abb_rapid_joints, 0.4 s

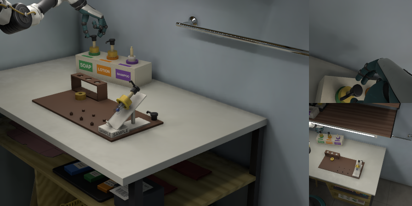R joints 44 28 57 -6 -77 47, 567 -566 973, 0 0 -100, 46 -89 0, 36, tips 15 21 124, 24 73 125, 6 73 125, -10 41 65, -22 40 58. Torso joints 405. Base. Camera -1563 -934 1469, 93 5 -35, 5 -100 0
MoveAbsJ [43.7,27.9,56.9,-6.4,-76.8,47.3], vmax, fine, tool0;
g_MoveTo 36.2;
Set_thumb [15.1,21.4,124.0];
Set_index [24.1,72.6,125.3];
Set_middle [6.3,72.6,125.4];
Set_ring [-10.0,40.7,64.9];
Set_little [-21.9,39.8,58.4];
Set_torso [405.0];
Set_base [0.0,0.0,0.0];

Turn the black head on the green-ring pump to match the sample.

MoveAbsJ [44.5,27.4,55.5,-7.8,-77.4,48.7], vmax, fine, tool0;
g_MoveTo 36.0;
Set_thumb [15.0,21.5,124.0];
Set_index [24.1,72.5,125.3];
Set_middle [6.1,72.8,125.5];
Set_ring [-10.0,40.2,65.4];
Set_little [-21.0,38.8,59.7];
Set_base [0.0,-0.1,0.0];
